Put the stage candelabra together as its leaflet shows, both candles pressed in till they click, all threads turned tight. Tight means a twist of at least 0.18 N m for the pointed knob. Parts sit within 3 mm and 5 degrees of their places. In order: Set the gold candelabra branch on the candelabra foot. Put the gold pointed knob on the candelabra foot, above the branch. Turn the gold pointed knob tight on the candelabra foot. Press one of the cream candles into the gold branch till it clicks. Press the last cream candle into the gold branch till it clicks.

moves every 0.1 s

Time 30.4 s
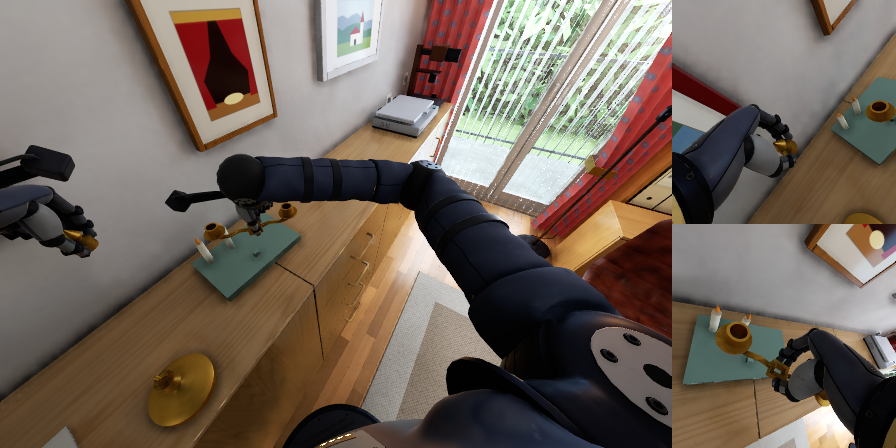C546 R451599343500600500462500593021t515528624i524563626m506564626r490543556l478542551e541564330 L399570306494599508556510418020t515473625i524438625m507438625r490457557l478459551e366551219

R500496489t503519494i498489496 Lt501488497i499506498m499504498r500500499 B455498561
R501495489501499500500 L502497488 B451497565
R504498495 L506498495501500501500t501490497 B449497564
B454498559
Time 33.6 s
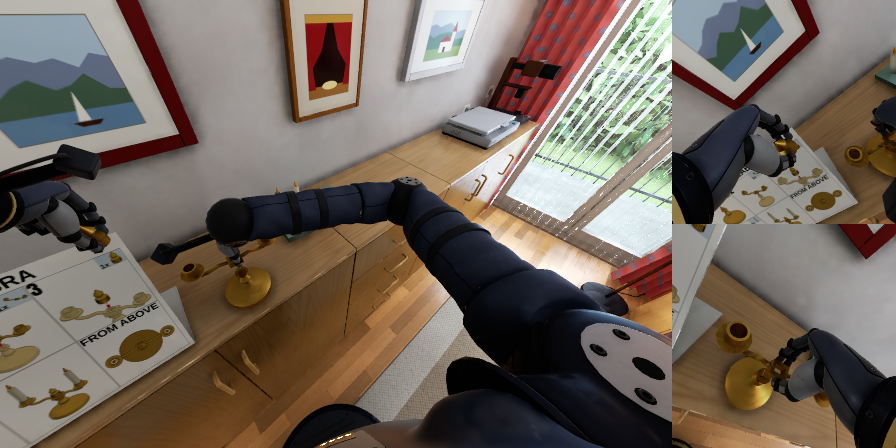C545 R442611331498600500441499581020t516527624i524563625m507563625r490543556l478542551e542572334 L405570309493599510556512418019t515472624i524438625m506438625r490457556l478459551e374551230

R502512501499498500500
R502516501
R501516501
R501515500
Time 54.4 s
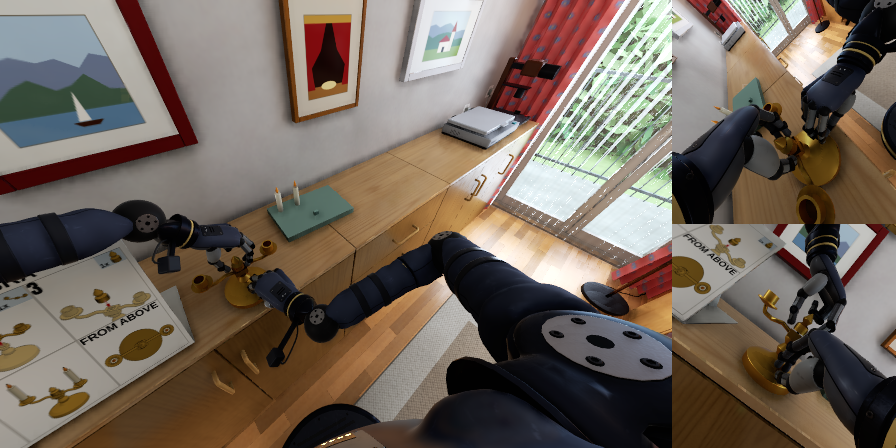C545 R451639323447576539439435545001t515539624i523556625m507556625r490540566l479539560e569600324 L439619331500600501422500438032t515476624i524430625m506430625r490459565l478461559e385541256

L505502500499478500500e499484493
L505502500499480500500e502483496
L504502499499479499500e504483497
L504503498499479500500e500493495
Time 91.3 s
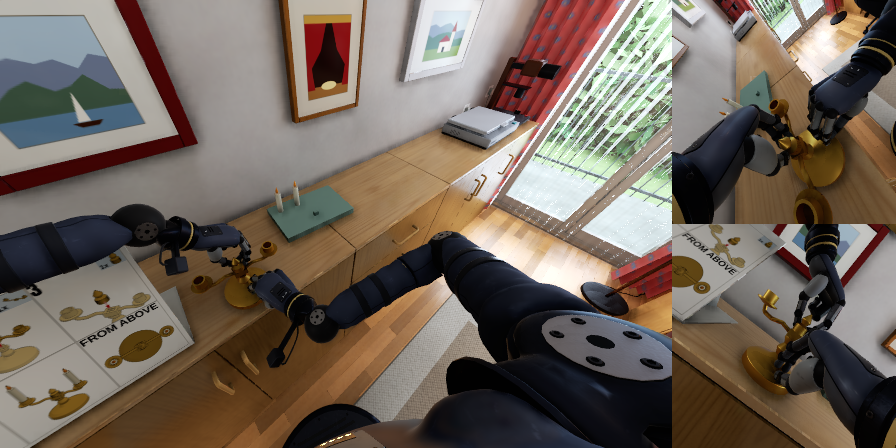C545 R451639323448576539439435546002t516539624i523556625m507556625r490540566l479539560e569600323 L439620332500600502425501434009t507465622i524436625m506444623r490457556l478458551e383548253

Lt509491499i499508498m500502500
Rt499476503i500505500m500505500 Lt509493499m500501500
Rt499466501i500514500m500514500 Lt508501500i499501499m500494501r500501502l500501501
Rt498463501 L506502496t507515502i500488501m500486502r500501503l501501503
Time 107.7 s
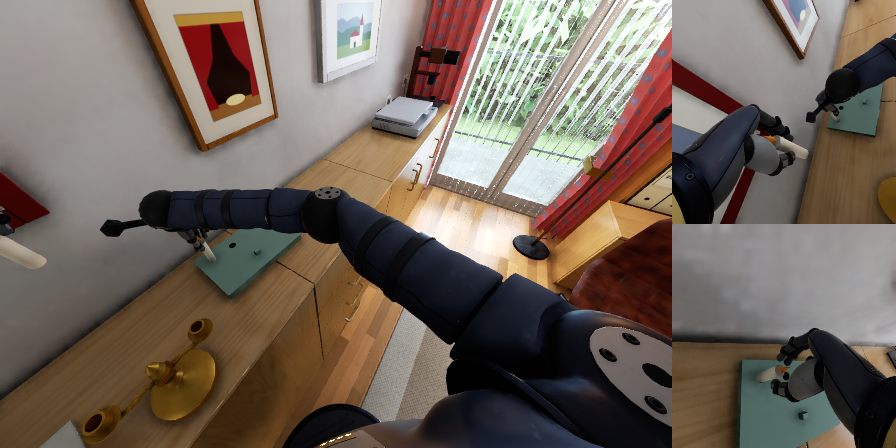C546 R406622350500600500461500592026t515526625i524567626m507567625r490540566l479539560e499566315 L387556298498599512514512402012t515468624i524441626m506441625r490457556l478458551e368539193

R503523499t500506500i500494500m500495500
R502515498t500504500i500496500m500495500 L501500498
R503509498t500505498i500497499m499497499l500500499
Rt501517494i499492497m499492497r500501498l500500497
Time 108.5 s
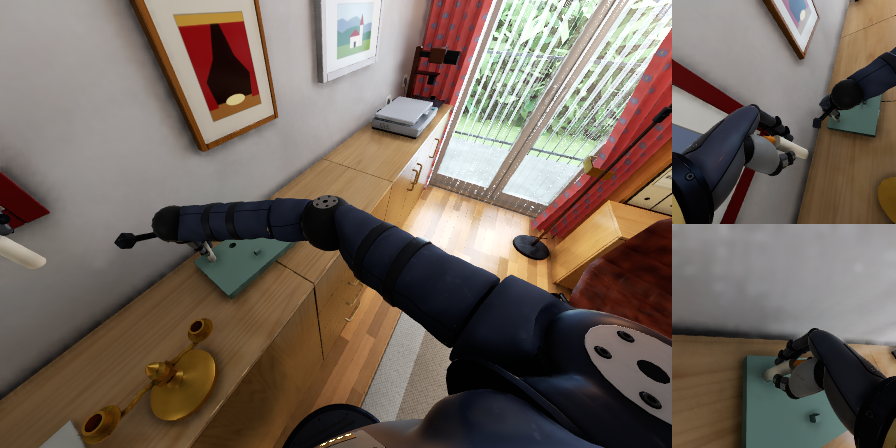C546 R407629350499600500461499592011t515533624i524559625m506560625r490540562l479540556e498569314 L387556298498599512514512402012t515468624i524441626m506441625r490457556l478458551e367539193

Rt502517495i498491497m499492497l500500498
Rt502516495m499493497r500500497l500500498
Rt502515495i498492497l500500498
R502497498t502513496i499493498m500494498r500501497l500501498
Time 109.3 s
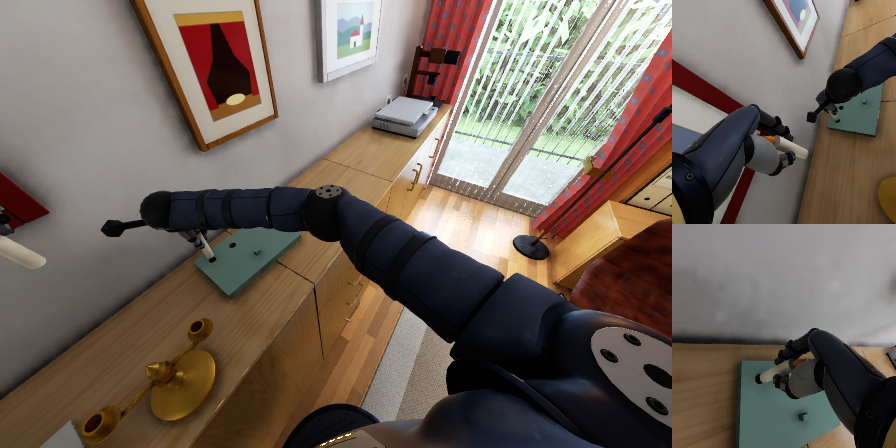C546 R407618350499600500461499592012t515533624i524560626m506560625r490542557l478541551e499565315 L387556298498599512514512402012t515468624i524441626m506441625r490457556l478458551e368539193

R521458499500495500500r500502499
R535465500500492500500t501511497i498494498e535483525
R545475501500488500500m500496498
R552482502500487499500
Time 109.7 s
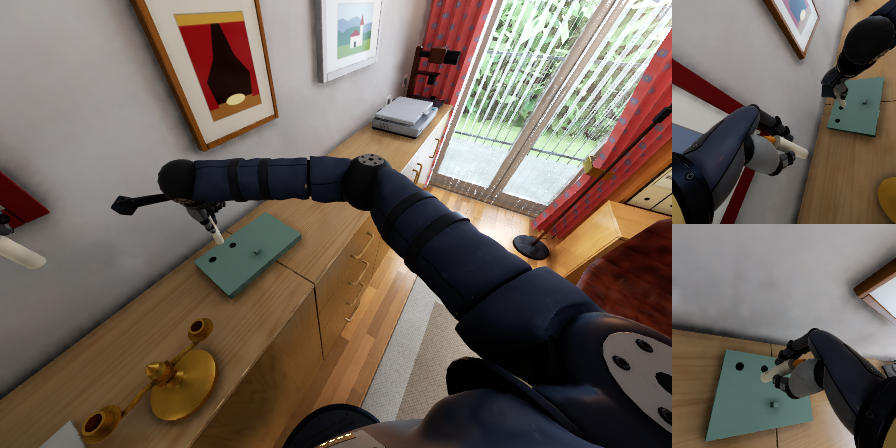C546 R422604351499600501449499586012t515532624i523560626m506560625r490543556l478542551e515557326 L387556298498599512514512402012t515468624i524441626m506441625r490457556l478458551e368539193

R553484502499486499500t501510497
R552484501499486500500
R552484500499486500500e555496512
R552485501499486499500t501511496e553495507
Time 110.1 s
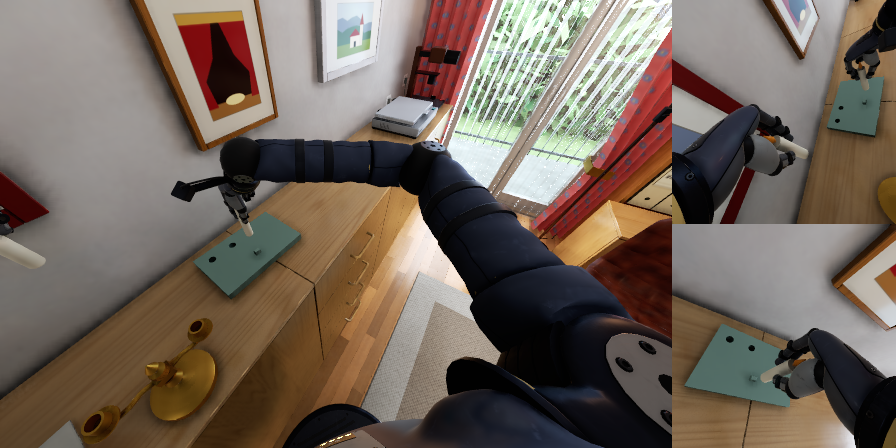C546 R444597352499600501433499574012t515532624i523560626m506560625r490543556l478542551e540555334 L387556298498599512514512402012t515468624i524441626m506441625r490457556l478458551e368539193

R553484502500486499500e551498503
R553485501500486500500e551499499
R553485501499486500500t501514496i499492497m500494498
R551485501499487500500t501516495i499491496m500493497
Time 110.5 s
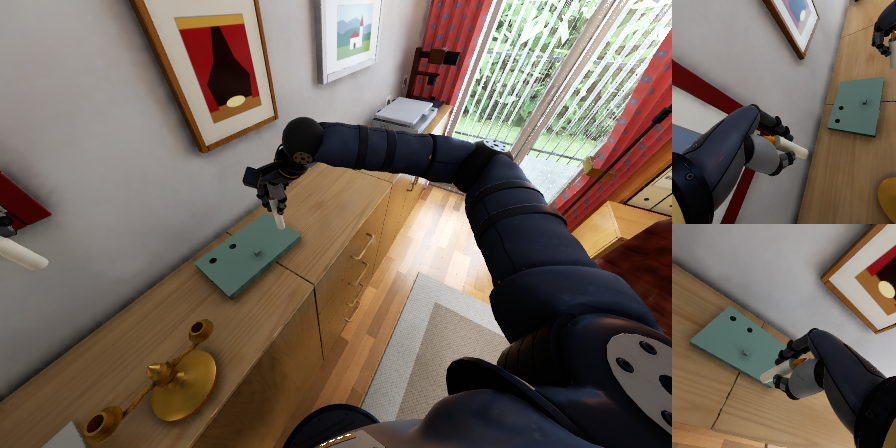C546 R466591353499600501419499559012t515532624i524559625m506559625r490543556l478542551e565554333 L387557297498599512514512402012t515468624i524441626m506441625r490457556l478458551e367539192

R550485501499487499500
R543487501500488499500i498491497
R531491500500492500500t502517495
R518496499499496500500i498490497m500493497
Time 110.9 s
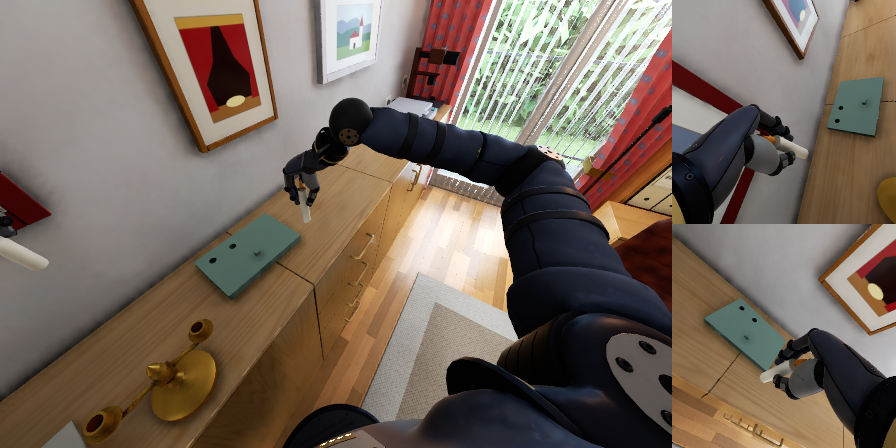C546 R481586354499600501412499547012t515533624i524560625m506559625r490543556l478542551e582554328 L387557298498599512514512402012t515468624i524441626m506441625r490457556l478458551e367539192

R507498499499498500500
Rt502516495
Rt502515495i498491497m500494497
Rt501514496i498492497
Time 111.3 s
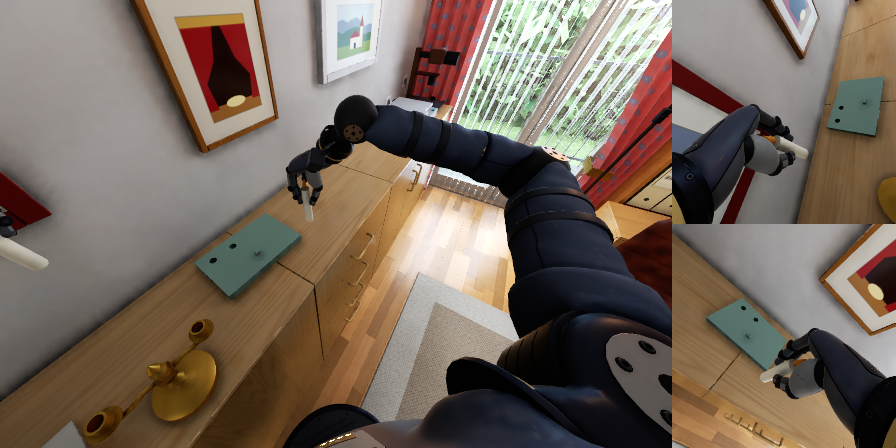C546 R482586354499600500411499545012t515533624i524559625m506559625r490543556l478542551e584554327 L387557298498599512514512402012t515468624i524441626m506441625r490457556l478458551e368539192

Rt501513496m500495498 Lt500490497i499507497
hold
R500501498t501513496
R500501498 Lt500488497m500505498
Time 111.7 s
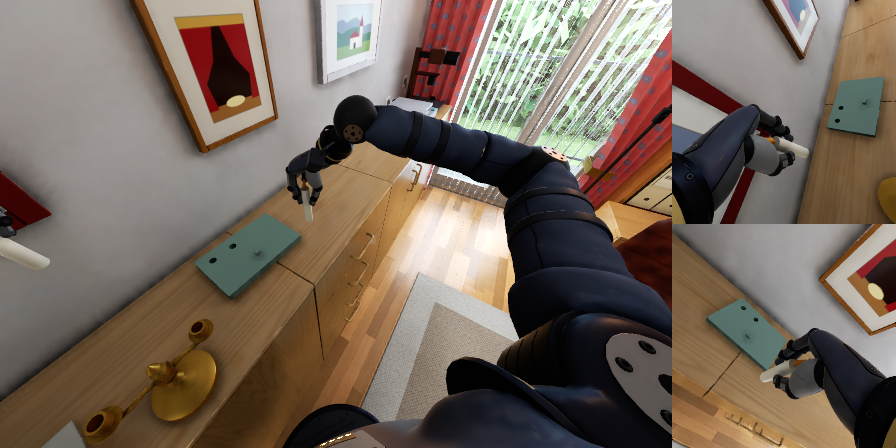C546 R482586354499600500411499546012t515532624i523559625m506560625r490543556l478542551e584554327 L387557298498599512514512402012t514469624i524442625m506441625r490457556l478458551e367539192

Lt501487497m500506498
Lt501487496
hold
Lt501489497m500505497 B499500501
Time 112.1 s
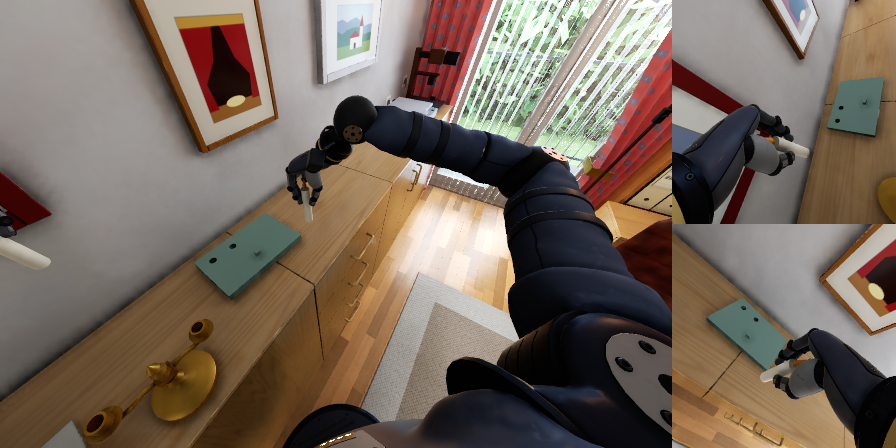C546 R482586354499600500411499546012t515532624i523559625m506560625r490543556l478542551e584554327 L387557298498599512514512402012t514468624i524441625m506441626r490457556l478458551e367539192

Lt501494498i499504499m500504498 B492500507
B479500519
Lt501492498 B464499529
R500496490 L501498489t501491498 B452499535
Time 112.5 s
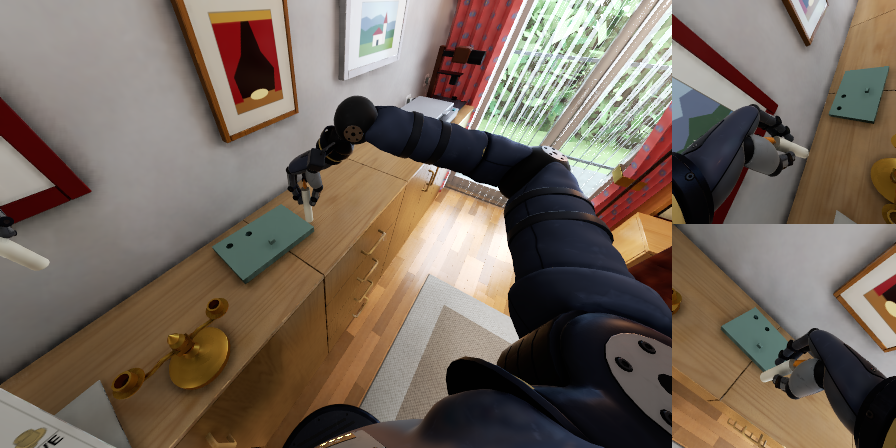C546 R483587353500600499411500545012t515532624i523559625m506560625r490543556l478542551e587554327 L387558297499599511515511402013t515469624i524441625m507441625r490457556l478458551e369539195

L503498489t501490497i499505498 B443499539
L515497496501500501500 B440499545
R524501503500500502500 B444499546
Lt501489497i498506498m499505498 B451500541
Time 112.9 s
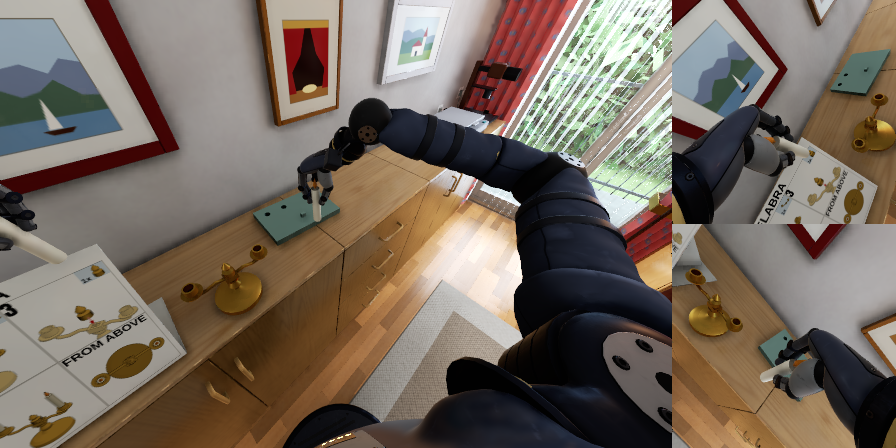C545 R491586357500600502411499545012t515532624i523559625m506560625r490543556l478542551e600556333 L395558301499599514515514402013t515469624i524441625m507441625r490457556l478458551e376537208

B462500532
Lt502488497i498507498m500506498 B477501521
R484505505
R472504503 L469514504
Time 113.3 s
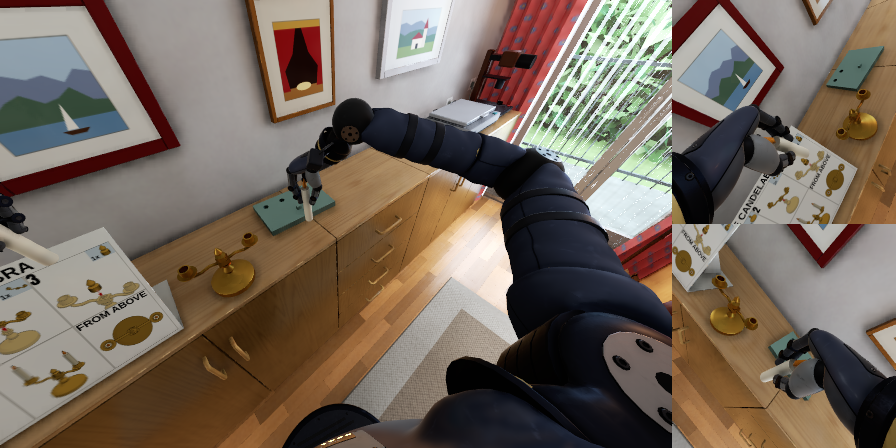C545 R479586358498600501411498545012t515532624i523559625m506560625r490543556l478542551e574556333 L384555301496599513514513402012t515469624i524441625m507442625r490457556l478458551e359539199

hold
Lt501489497i499506498m499505498
L505496495t501490497m499504498
hold
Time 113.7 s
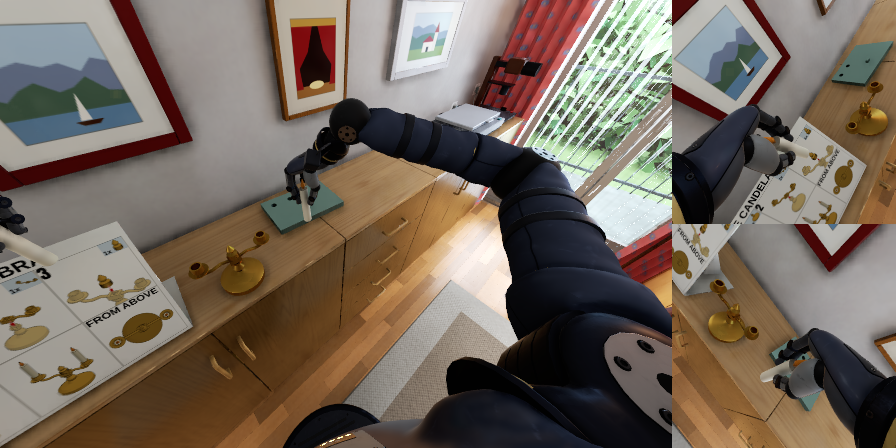C545 R481587358501600501411500545012t515532624i523559625m506560625r490543556l478542551e583556334 L386559302500599513515513402012t515469624i524441625m506442625r490457556l478458551e369540200

Lt501491498i499505498
hold
R493502501
hold
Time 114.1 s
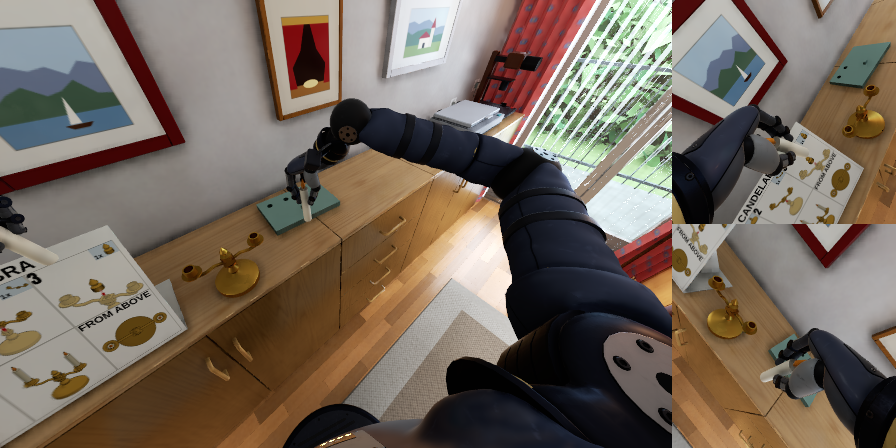C545 R480587357499600500411500545012t515532624i523559625m506560625r490543556l478542551e580556332 L385558301498599512515512402013t515469624i524441625m506442625r490457556l478458551e366539198

R495499496 L498502497 B500500500
R497500498500499500500 L510504504500503501500
R491501501500498501500 L518511514499506501500
R473501501500496501500t502512496 L521524524497510501500
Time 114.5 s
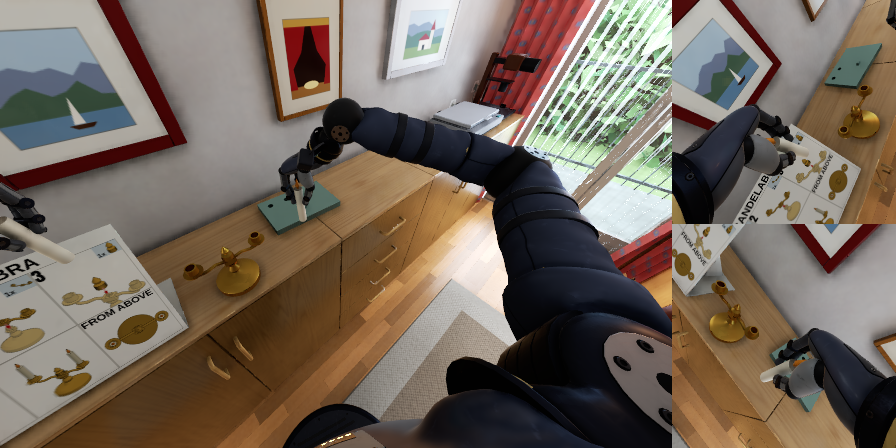C545 R475587358499600500410499543012t515532624i523559625m506560625r490543556l478542551e576556334 L388561305498599512509512401013t515469624i524441625m506442625r490457556l478458551e364538201

R456500498500494500500 L521533530497513500500
R448499495501492500500 L523536532497515500500t500490497
R450498494501492501500 L527536531497515500500t500488497i499506498e502491538
R454499495501493501500t502515496i498491497m500494498 L531535531497515500500t500487496i499507498m500505498e504492541
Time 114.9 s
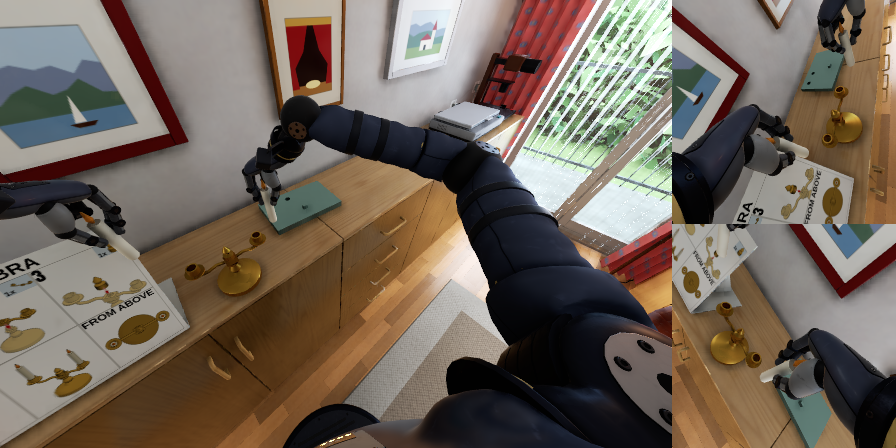C545 R456586356499600501406499533012t515532624i523559625m506559625r490543556l478542551e560556338 L401576318500600506487506401012t515469624i524441625m506441625r490457556l478458551e366535216

R458503496501493501500 L530536530497515500500e505496540
R465515497500494501500m500494497 L522540524498511500500
R474526498500496501500 L513541516499507500500
R486526498t502513496i499491497 L506534508500504500500t501489497
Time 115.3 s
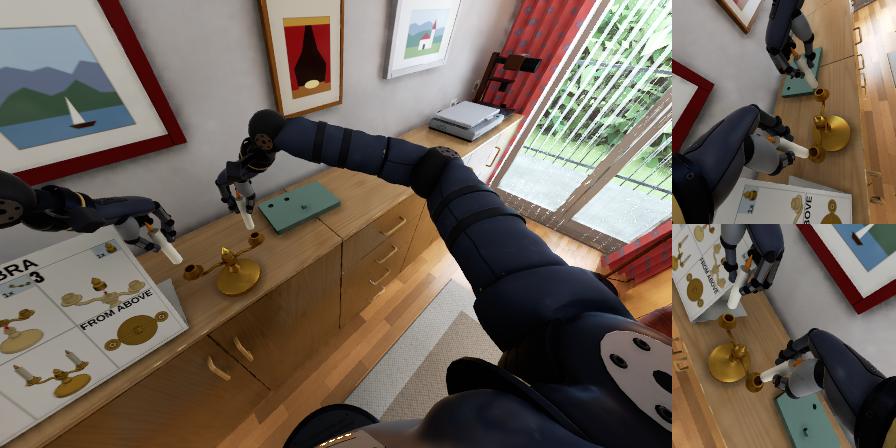C545 R442593354498600501403498526012t515532624i523559625m506559625r490543556l478542551e545559338 L408592327500600502472502404012t514468624i524441625m506441625r490457556l478458551e367536230

R496519498t501512496i499492497m500495498e498503500 L503524502
Rm500496498e503500500 L502512499
R503502500 Lt501490497i498506498m500505498
R501501500
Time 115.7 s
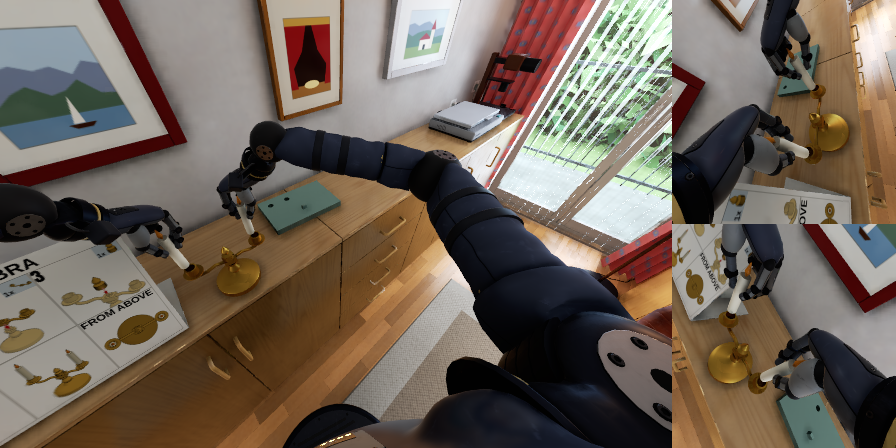C545 R441596355498600501403497526012t515532624i524559625m507559625r490543556l478542551e544560339 L408596328500600503472503404012t514469624i524441625m506441625r490457556l478458551e366538232

Rt501514496m500495498
Rt502515496i498491497
Rm499494498
hold
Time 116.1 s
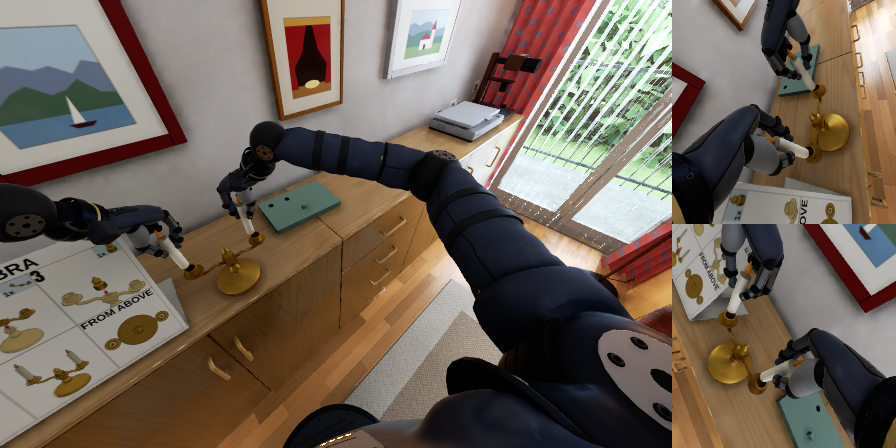C545 R441596354498600501403498526012t515532624i523560625m506559625r490543556l478542551e545560338 L409596327500600503472503404012t514469624i524441625m506441625r490457556l478458551e367538232

hold
Rt501513496i499491497m500495498 L500501500
R500501501 L499501501
Rt501511496i499492497m500496498
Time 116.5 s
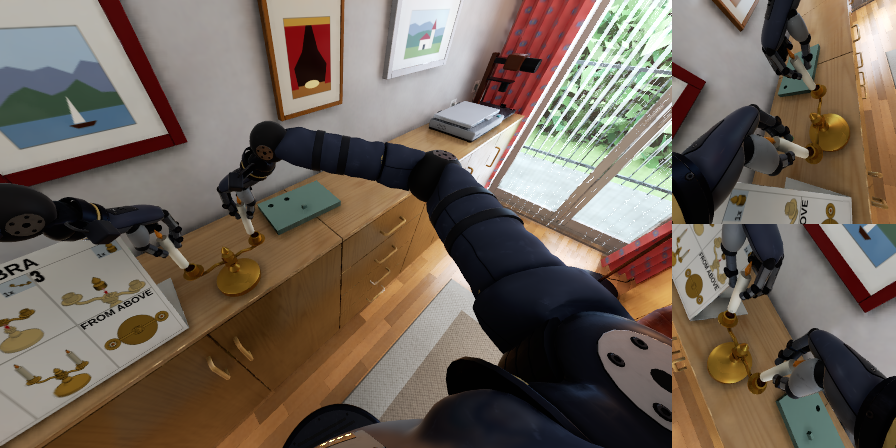C545 R441596355498600501403497526012t515532624i524559625m506559625r490543556l478542551e545560338 L408596328500600503472503404012t514469624i524441625m506441625r490457556l478458551e367538232

R500501500 L500501500t502489497
Rt501510497
Rt501513496m500495498
R501502500t502516495i498491497m500494498 L502502500
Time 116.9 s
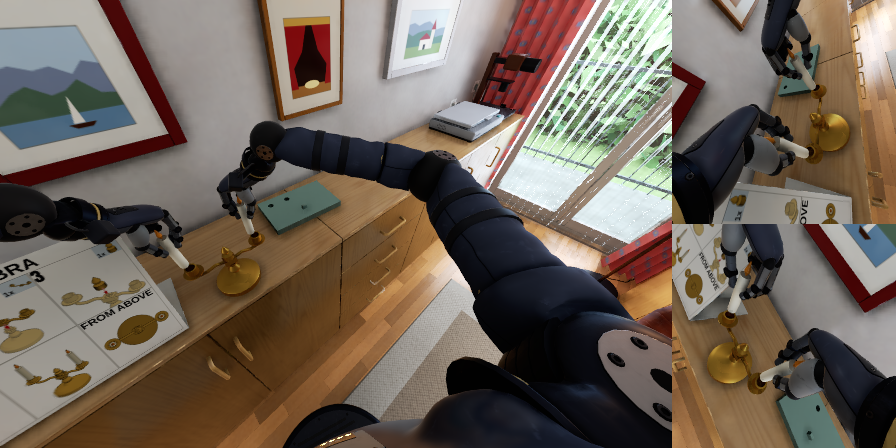C545 R441596355498600501403497526012t515532624i524559625m506559625r490543556l478542551e544560338 L408596328500600503472503404012t515469624i524441625m506442625r490457556l478458551e367538232

R502504501t502517495 L503503500500500501500
R504506501500500499500 L505505500
R505507501t501516495m500494497 L506506501500500501500
R504507501t501515496 L504507501500500501500
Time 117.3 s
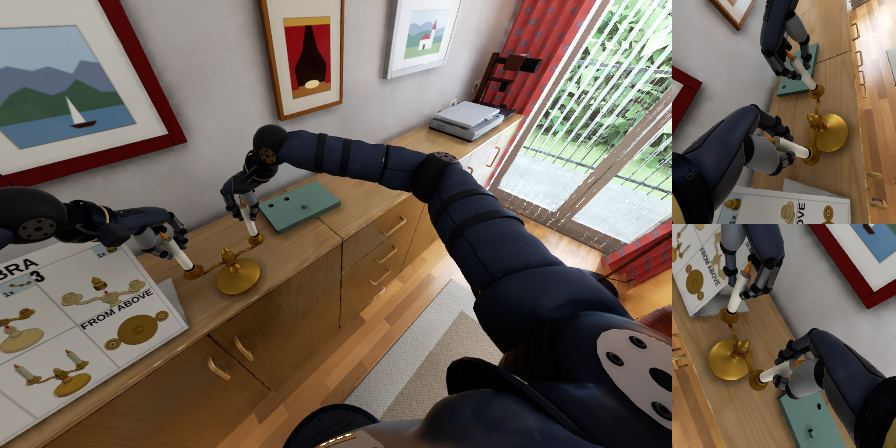C545 R443599355499600501403498526012t515532624i524559625m506559625r490543556l478542551e545561338 L410598328499600503472502404012t515469624i524441625m506442625r490457556l478458551e367538233

R502507501t501514496i498491497 L502507500
R500507500 L500507500
R500506500t501513496i498492497m500495498 L500506500
R500504500t501512496m500496498 L500504500
